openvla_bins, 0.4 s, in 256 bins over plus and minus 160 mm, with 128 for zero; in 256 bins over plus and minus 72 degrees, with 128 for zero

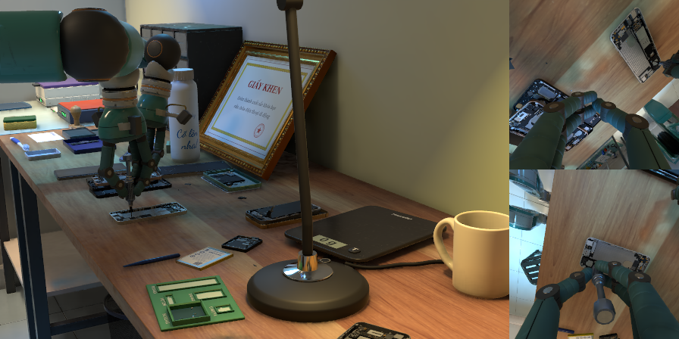R -225 33 1239, 3 97 25, 67 -20 71, 3, tips 0 -9 145, 12 9 146, -12 13 145. L -223 0 1384, -18 98 1, -34 -5 -94, 0, tips 0 6 145, 12 -4 146, -12 -3 146. Base. Camera 391, -2 -97 -25

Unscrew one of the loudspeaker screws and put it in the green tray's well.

128 130 128 128 128 128 0 128 125 130 128 131 129 128 131 130 128 128 128 128 128 128 0 128 128 128 128 128 128 128 128 128 128 128 128
